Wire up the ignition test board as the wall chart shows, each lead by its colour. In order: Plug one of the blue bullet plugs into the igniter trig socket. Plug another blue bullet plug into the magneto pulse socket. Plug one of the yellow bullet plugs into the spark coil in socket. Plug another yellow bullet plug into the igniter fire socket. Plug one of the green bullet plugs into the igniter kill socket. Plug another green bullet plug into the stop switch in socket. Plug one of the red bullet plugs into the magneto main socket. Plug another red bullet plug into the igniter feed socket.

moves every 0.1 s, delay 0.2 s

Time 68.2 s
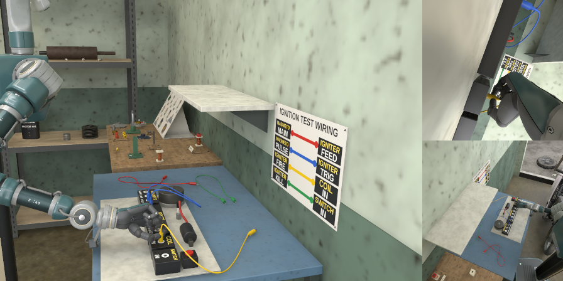C514 R467626495583530453552489585000t515537606i518557608m506545563r490543556l478542551e340580492

hold
R498513500
Rt509525482i506475480
hold
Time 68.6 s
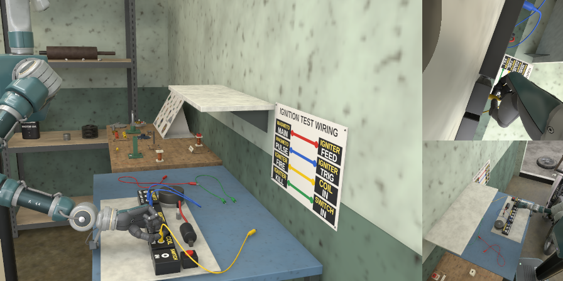C514 R467627495583530454551488585000t512538605i518557608m506545563r490543556l478542551e341580492

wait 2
R498505500t506517490i504482488
R498499500t502504498i501495498
R498498500t500499500i500501500
Rt500499500
Rt500498500i500501500
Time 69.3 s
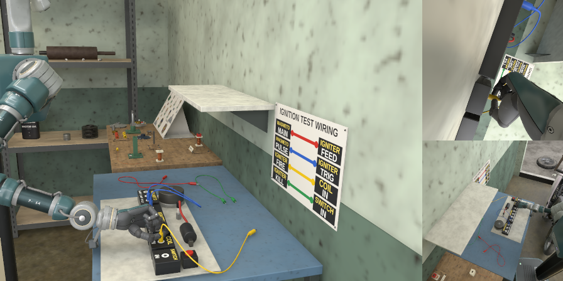C514 R467627495583532454552489585000t512537605i518558609m506545563r490543556l478542551e339580492

Rt500497500i500501499
Rt501494501i499505499m500499503r500499502l500499501
Rt503495501i499505499m500499507r500496504l501497503
Rt504497501m500498507r500499505l500499504
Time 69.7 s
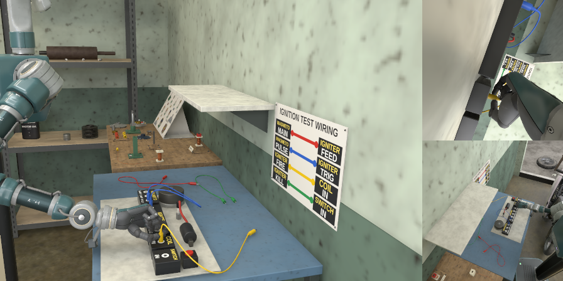C514 R466627495583531453552490585004t512534605i518561608m506545563r490543556l478542551e339580492

Ri500501500m500500506r500499503l500499503
Rt502499500i500499500m500500505r500501505l500501504
Rl501499504
Rt501500500l501499504
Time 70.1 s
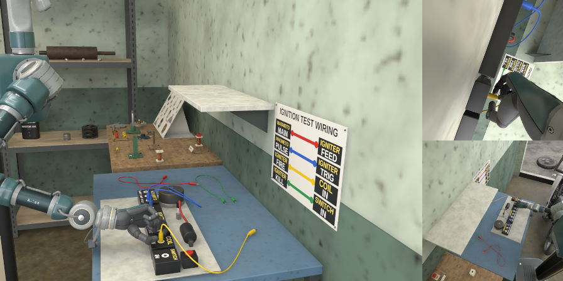C514 R466626494583531453552490585009t516530606i517565608m506543570r490541561l478540555e339580492

Rr500500502
R499499502t501500500r500499502
R494496505501500500500t501503499i501497499r500499501
R488492508502501501500t501500500i500499500
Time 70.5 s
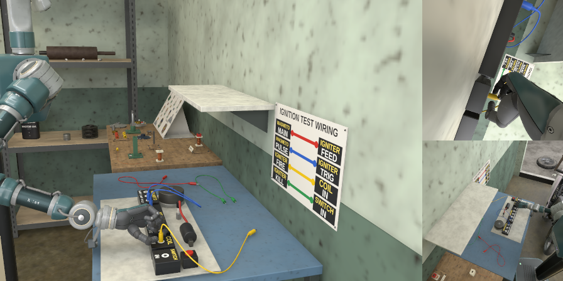C514 R466626494583531453552490585009t517530606i518564608m506543574r490541565l479539559e339580492

R488491508507503503500
R493491508512505504500t500499501
R497491508516506506500
R500489508517506506500
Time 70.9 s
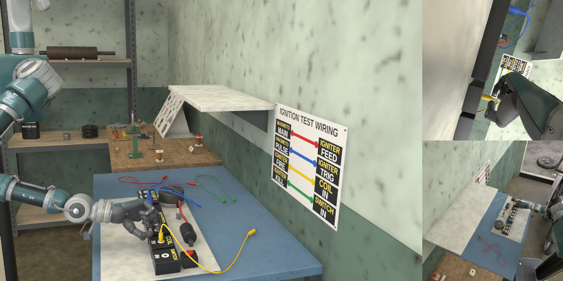C514 R462623497579539453556484581008t518530606i518563608m506543574r490540566l479539559e333579494

R501488509517507506500
R502489509516507507500e501515514
R505489510516507507500e505520517
R507490510516508507500e510522517
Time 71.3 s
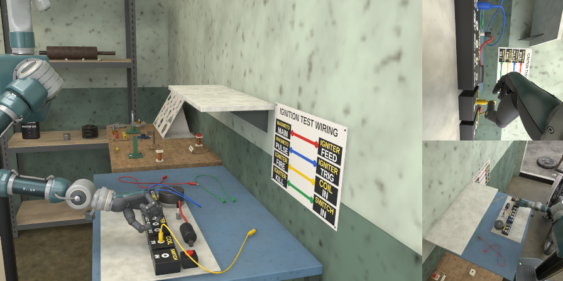C514 R461620500571556457565473571008t518530607i518563608m506543574r490540566l479539559e332580496

R510491510516508507500e515523517
R512492510516508507500e520524516
R515493511516508507500
R517494511516509507500
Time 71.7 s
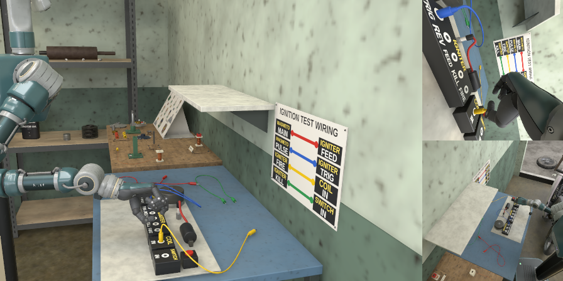C514 R464616504558573465576466556008t518530607i518563608m506543574r490540566l479539559e335590504

R519494510515509507500
R521496510515509507500
R524498511515509507500
R527499511515510507500
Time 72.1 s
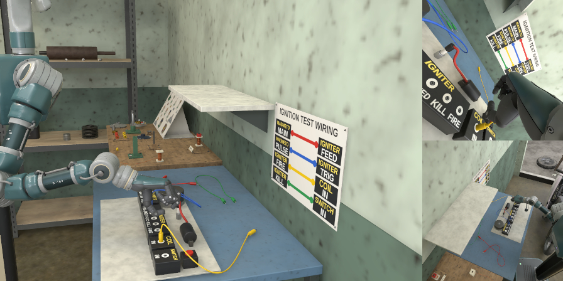C514 R472614509544587478587465534008t518530607i518563608m506543574r490540566l479539559e351601512

R529500511515510507500
R532502511514510506500
R534505510514511506500
R537506510514511506500
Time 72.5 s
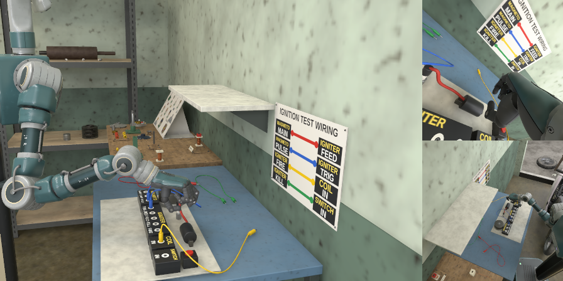C514 R482615514532594491594469516008t518530607i518563608m506543574r490540566l479539559e365605516

R540508510514511506500
R542510510514511506500e550497520
R544513510514512505500
R545515510513513505500
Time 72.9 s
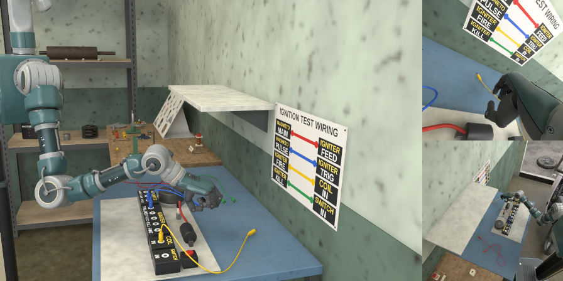C514 R498619519522597507598478495008t518530607i518563608m506543574r490540566l479539559e385606523

R546518509513513504500
R545521508512513504500
R539524506511513503500
R531523504510512502500
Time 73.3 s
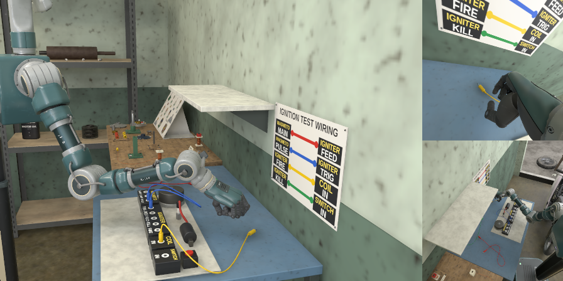C514 R520628525516596525595492471008t518530607i518563608m506543574r490540566l479539559e410600536

R519520503508509501500
R509515501505507500500
R502508500
hold
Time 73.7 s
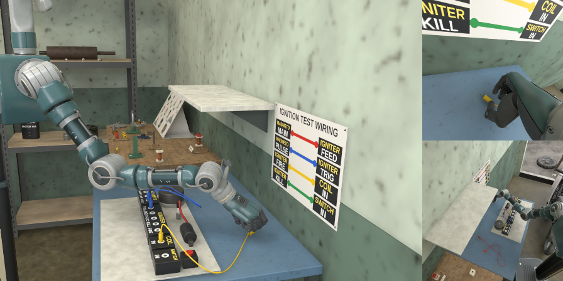C514 R531636527516593534590500457008t518530607i518563608m506543574r490540566l479539559e419595540

hold
R498499500500500500500
R498500500
R498505500
R497510500
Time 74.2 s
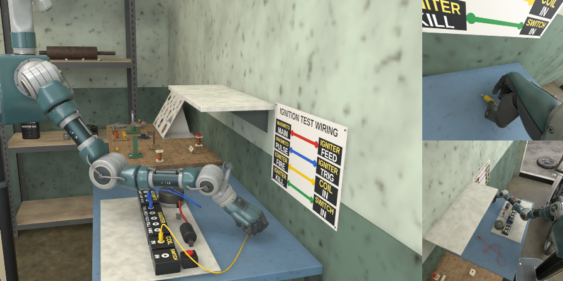C514 R531637527517592534590500456008t518530607i518563608m506543574r490540566l479539559e419595540

R497511500
R497508500501500499500
R498505500
R498503501
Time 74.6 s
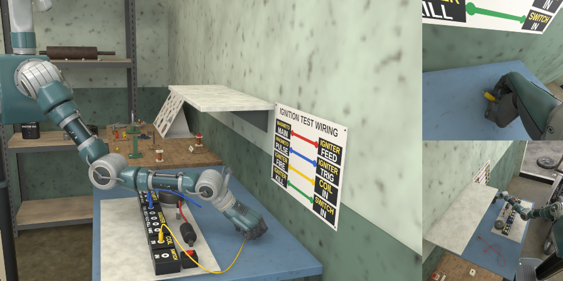C514 R530641527517592534590500456008t518530607i518563608m506543574r490540566l479539559e419595540

hold
Rt500503500i501497500
Rt500505500i501495500
R499500500
Ri500495500
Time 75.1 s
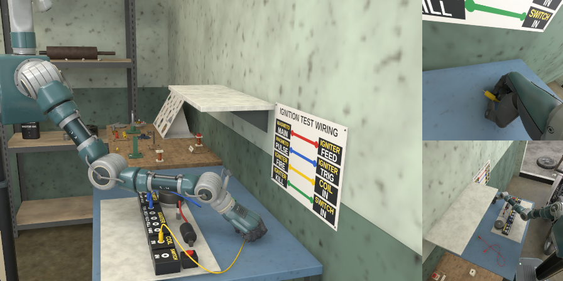C514 R530642527517592535590500456007t518531606i518563608m506543574r490540566l479539559e418595540

Rt500499499i500498499
Rt500503497i501495497m500500498r500500498l500501498
Rt501508495i502491495m500500497r500500497l501500497
Rt501510495i502491495m500500497l501500497
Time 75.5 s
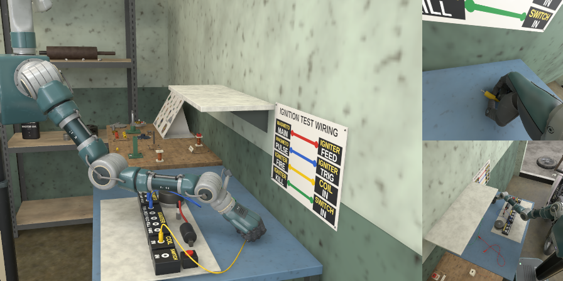C514 R530642527518592535590500456002t518534607i518559608m506543574r490540566l479539559e419595540

R498499501t501507498i501493498m500500497r500500497l501500497
Rt500503500i500496499m500500497r500500497
Rm500500497l500500498
Rm500500497r499500497l500500498
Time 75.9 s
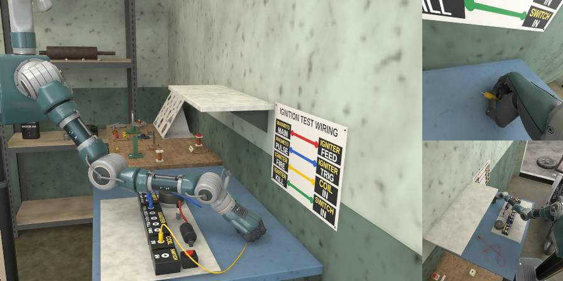C514 R530643527517592535590500456000t518535605i519557607m506544570r491540562l479539556e419595540

Rt501505498i501495497m500500497l500500498
R499498500t501508497i501493496m500500497r500501497l500501498
R498491501499500499500t502512494i502489493r500501498
R498480501498499497500t502511495i502489494m500501498l500501499
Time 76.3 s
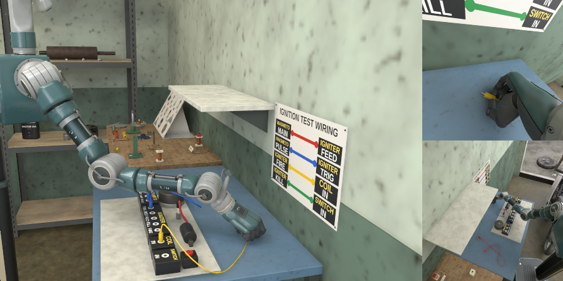C514 R530642527517592535590500456001t517535606i519557608m507544566r490540559l479539553e419595540

R498468502495497494500t502506498i501494497m500501498r500501499l500501499
R498459503493495490500
R497452505491494488500m500501499r500501499l500501499
R497448507489493488500t501507497i500493496r499501499
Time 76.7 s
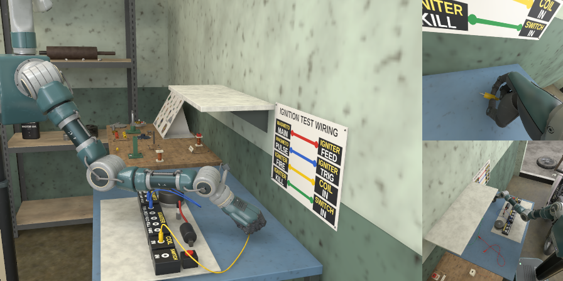C514 R530633527522592531591492459000t518536606i520557608m507545563r490541557l478541552e415598540

R497449511487494488500t501509496i501491495
R497452514487495488500t502510495i502490494
R495455517486495489500t502512493i502488493r500501500
R495458518485495490500t503514491i502487492
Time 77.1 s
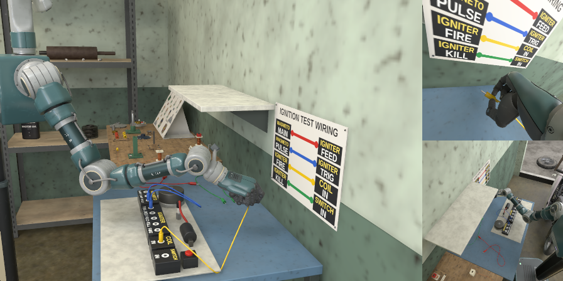C514 R529612529537591518590469470001t517535606i519557608m507545562r490542556l478542551e410601539

R493463518484496491500t502515491i500487492e495503505
R490470515483497492500t502512494i499491495
R488476513484498493500t500497503i498502503m500498512r500497510l501497509
R491486508490499496500t500501503i499500503
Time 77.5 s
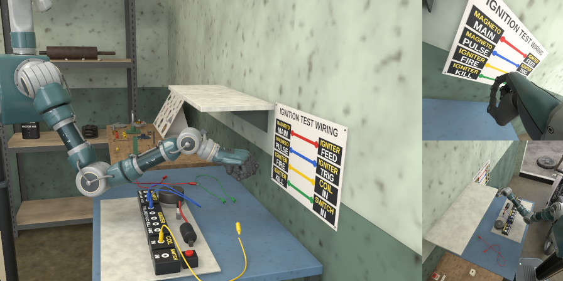C514 R527595537550587502586451485000t517541604i520551605m507545562r490543556l478542551e407602541

Rt501503502
Rt501504499i501497499r500500502
R499499500500500500500t502509494i502491494m500500498r500500498l500501499
Rt501506495i501494495m500500498r500500498
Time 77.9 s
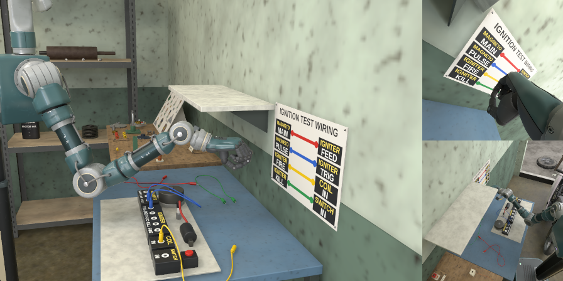C514 R525590539555583492583445492000t517541607i519552609m507543574r490540566l479539560e405603541

Rt501498498i500503498m499500500r500500499
Rt500491500i499511500r500500502l500500501
Rt500489501i498512501m500500502
hold
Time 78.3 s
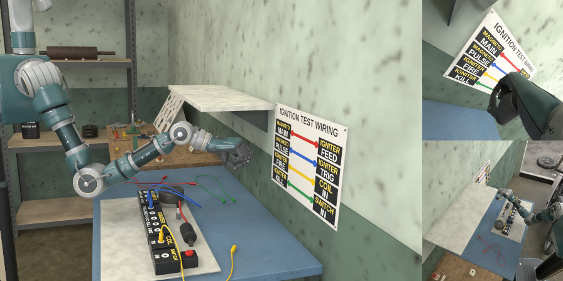C514 R525590539555583492583445492000t518540605i519553606m506543573r490540564l478540558e406603541

Ri499504501
hold
hold
hold
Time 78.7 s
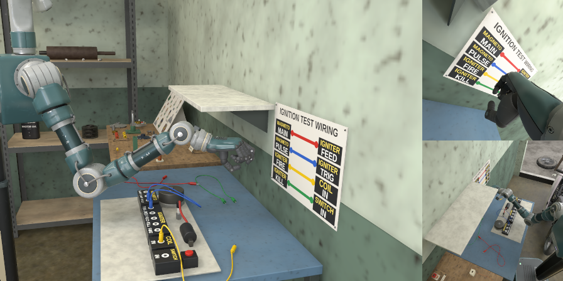C514 R525590539555583492583445492009t517530606i518564608m506543574r490540566l478539560e406603541

hold
hold
R497499501
R496499501
R497499500
Rt500501500
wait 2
R497505494503500501500
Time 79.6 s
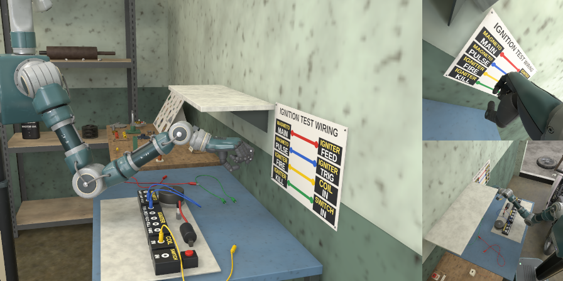C514 R524590539555583492583445492008t517530606i518564608m506543574r490540566l478539560e405603541

R495514486506500503500
R493523477508501505500
R491528472510501507500
R490532467513501509500
